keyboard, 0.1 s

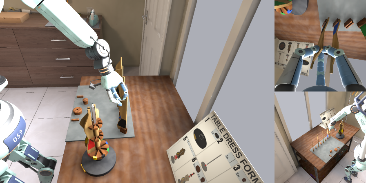R -41 514 586, 40 90 -20, 45 0 89, 1, tips 0 -10 146, 6 5 145, -5 5 145. Base. Camera 717, 4 61 79, 100 -7 0

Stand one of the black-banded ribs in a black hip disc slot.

> r13 z11
